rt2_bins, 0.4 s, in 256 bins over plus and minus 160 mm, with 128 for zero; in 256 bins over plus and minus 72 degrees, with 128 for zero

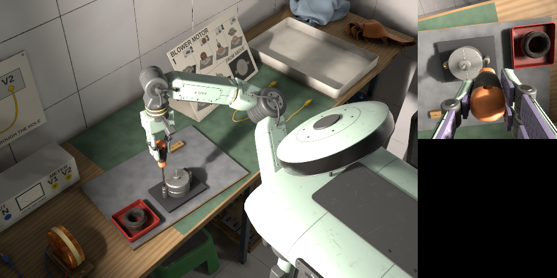R 630 112 1099, -4 2 -100, 12 99 2, 31. Base. Camera -247 676 2148, 54 -47 -70, -65 -76 0

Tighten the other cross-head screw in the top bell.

0 127 128 127 128 127 40 255 128 128 128
